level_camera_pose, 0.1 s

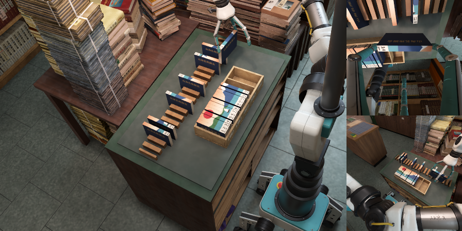R 122 1152 1203, 24 96 -17, 90 -15 41, 155, tips 0 -87 200, 76 45 200, -65 37 203. Base. Camera 1397, -12 81 57, 99 15 0
R530788551524596483590485541155t500500500i500500500m500500500 B500500500

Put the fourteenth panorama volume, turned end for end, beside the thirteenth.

R534788542530595496559485579140t500507502i491489503
